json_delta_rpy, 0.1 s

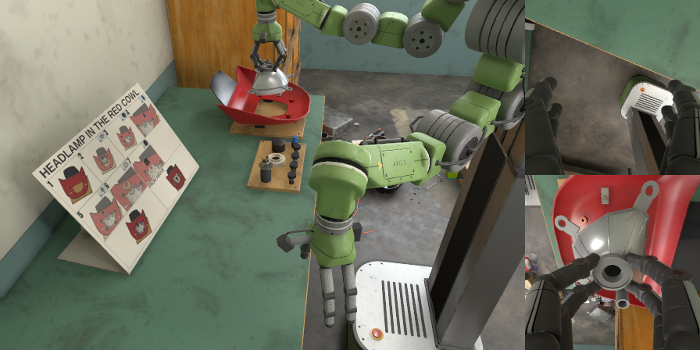R 591 -306 185, -4 -4 -100, 100 3 -4, 27, tips 19 -21 146, 18 22 146, -18 21 146, -18 -22 145. L 362 506 126, 0 0 -100, 36 -93 0, 126, tips 18 74 147, 18 -74 147, -18 -74 147, -18 74 147. Base. Camera 386 979 730, 14 -78 -61, -99 -17 -2

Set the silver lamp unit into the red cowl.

{"right": {"position": {"x": 0.1, "y": -0.9, "z": -15.2}, "rotation": {"roll": 0.1, "pitch": 0.1, "yaw": -0.3}, "grip": 0.10}}
